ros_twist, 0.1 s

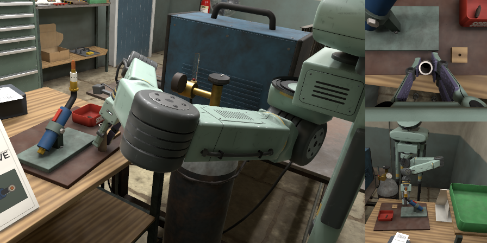R 697 81 48, 42 7 -91, 16 -99 0, 24. Camera 126 675 502, 43 -80 -42, -84 -52 12

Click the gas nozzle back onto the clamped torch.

twist: {linear: {x: 0.000, y: 0.000, z: 0.070}, angular: {x: 0.00, y: 0.00, z: 0.00}}
gripper: {position: 0.000}
